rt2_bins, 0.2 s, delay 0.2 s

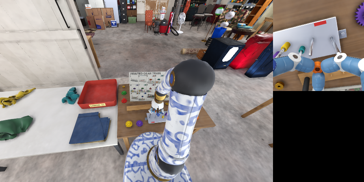R 380 -53 125, 1 0 -100, 69 72 0, 10, tips 0 -15 132, 11 6 132, -10 6 132. Base. Camera 19 142 779, 68 -8 -73, -11 -99 0

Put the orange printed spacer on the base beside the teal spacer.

0 128 127 127 128 128 128 255 128 128 128 128 128 128 128 128 128 128 128 128
